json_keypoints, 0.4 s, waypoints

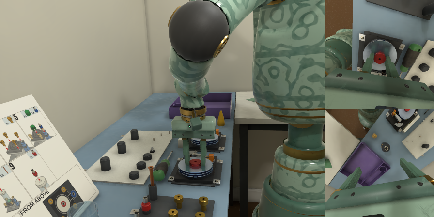R 434 -88 295, -1 2 -100, 15 99 2, 110. L 194 332 39, 0 0 -100, 90 43 0, 32. Base. Camera -215 918 380, 64 -73 -25, -76 -64 -7
{"right": {"points": [435.4, -91.2, 415.2, 424.3, -152.5, 293.7, 443.6, -23.9, 296.7]}, "left": {"points": [194.1, 331.5, 159.5, 217.4, 342.9, 39.5, 170.3, 320.6, 39.5]}, "base": [0.0, 0.0, 0.000]}

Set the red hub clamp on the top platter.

{"right": {"points": [435.6, -91.3, 415.1, 424.4, -152.6, 293.6, 443.8, -24.0, 296.6]}, "left": {"points": [194.3, 331.4, 159.2, 222.4, 345.3, 39.2, 165.5, 318.2, 39.2]}, "base": [0.0, -0.1, 0.000]}
